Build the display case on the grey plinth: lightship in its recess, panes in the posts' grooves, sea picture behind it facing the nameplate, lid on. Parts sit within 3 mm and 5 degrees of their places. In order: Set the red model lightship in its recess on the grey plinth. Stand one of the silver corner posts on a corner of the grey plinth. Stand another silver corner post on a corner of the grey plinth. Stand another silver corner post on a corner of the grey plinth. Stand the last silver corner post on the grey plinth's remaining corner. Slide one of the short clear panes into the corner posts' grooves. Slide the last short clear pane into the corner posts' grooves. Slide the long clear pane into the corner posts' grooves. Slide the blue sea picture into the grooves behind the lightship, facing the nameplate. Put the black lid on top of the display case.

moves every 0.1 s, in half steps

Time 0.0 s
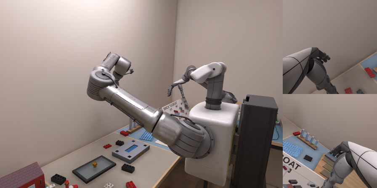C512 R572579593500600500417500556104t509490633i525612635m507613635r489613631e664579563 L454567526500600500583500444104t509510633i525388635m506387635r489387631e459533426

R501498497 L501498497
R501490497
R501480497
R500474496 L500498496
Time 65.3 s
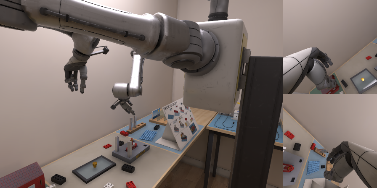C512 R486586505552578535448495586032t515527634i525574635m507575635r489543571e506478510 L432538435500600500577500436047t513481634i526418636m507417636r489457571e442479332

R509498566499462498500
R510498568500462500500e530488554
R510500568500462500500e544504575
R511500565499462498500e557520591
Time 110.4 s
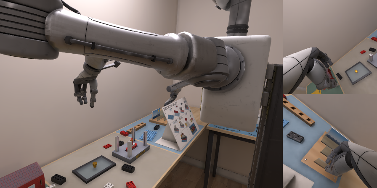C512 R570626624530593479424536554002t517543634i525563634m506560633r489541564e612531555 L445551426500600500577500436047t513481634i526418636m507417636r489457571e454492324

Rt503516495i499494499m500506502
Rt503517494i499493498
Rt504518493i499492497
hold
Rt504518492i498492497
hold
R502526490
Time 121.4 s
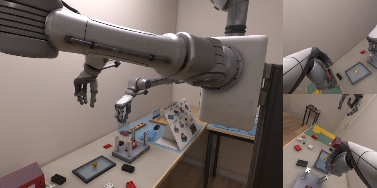C512 R476592483501600493430495428000t518546633i525560634m506562634r489541563e570533548 L445551427500600500577500436047t513481634i526418636m507417636r489457571e454491324

R490504482519498488500
R488506477521496484500
R486506473525494483500
R487506475527494482500
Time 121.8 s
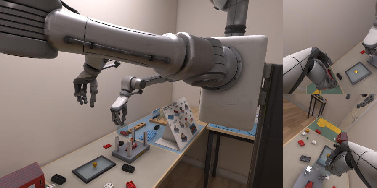C512 R474594479513599509433516427000t518546633i525560634m506562634r489541563e557530543 L445551427500600500577500436047t513481634i526418636m507417636r489457571e454491324

R488504477525496483500e430470461
R491504480522496486500
R493502484518498490500
R497500488512498493500
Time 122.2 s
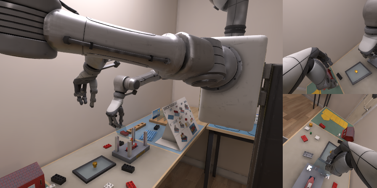C512 R471595475523594524437533430000t518546633i525560634m506562634r489541563e545525535 L444551426500600500577500436047t513481634i526418636m507417636r489457571e454491324

R500500496
hold
hold
hold
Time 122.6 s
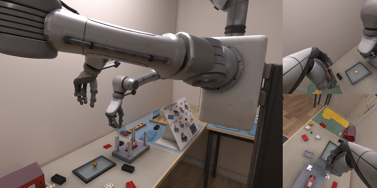C512 R471595475524594526438535430000t518546633i525560634m506562634r489541563e543524534 L445551427500600500577500436047t513481634i526418636m507417636r489457571e454491324

R501504502497500499500
R499510503495498498500
R501510502
R503506501
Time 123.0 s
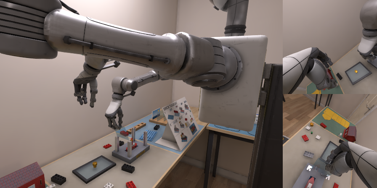C512 R471597476525594524439534428000t518546633i525560634m506562634r489541563e543525533 L444551427500600500577500436047t513481634i526418636m507417636r489457571e454491324

R505504502
R506502504
R508500508495500504500
R512498512491500508500
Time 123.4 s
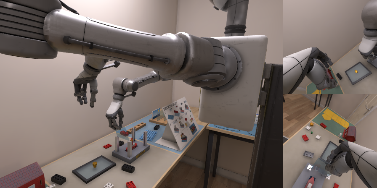C512 R471598476523595522439531427000t518546633i525560634m506562634r489541563e544526534 L444551426500600500577500436047t513481634i526418636m507417636r489457571e454491324

R517498519480500513500
R522498525473500518500
R521498528471500519500
R519500524473500518500
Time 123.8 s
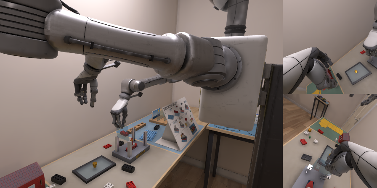C512 R475598481510599503436509424000t518546633i525560634m506562634r489541563e557531542 L445551427500600500577500436047t513481634i526418636m507417636r489457571e454491324

R517502519478500514500
R513504514483500512500
R508502508490502507500
hold
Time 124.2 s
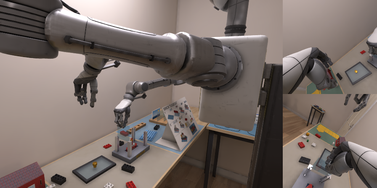C512 R476599483503600493435496424000t518546633i525560634m506562634r489541563e567536546 L445551427500600500577500436047t513481634i526418636m507417636r489457571e454491323

R502498499500500500500
hold
R502500499
R502516499
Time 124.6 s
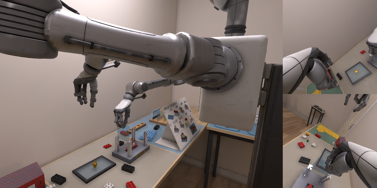C512 R476599483503600493435496424000t518546633i525560634m506562634r489541563e567536546 L445551427500600500577500436047t513481634i526418636m507417636r489457571e454491324

R504534500
R504552500
R504564500e494530485
R502564499
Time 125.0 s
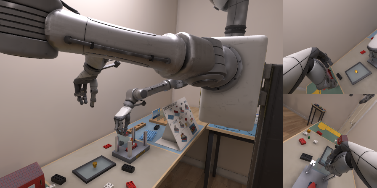C512 R476612483503600493436497424000t518546633i525560634m506562634r489541563e567541544 L445551427500600500577500436047t513481634i526418636m507417636r489457571e454491324

R502558499
R504544498
R504528500
R504514500
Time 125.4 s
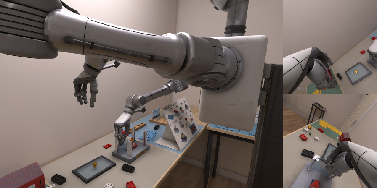C512 R476621483503600493435497424000t518546633i525560634m506562634r489541563e566546541 L445551427500600500577500436047t513481634i526418636m507417636r489457571e454491324

hold
hold
hold
Rt500501499i499496498m500498499
R503496501t500499500i500499500m500499500
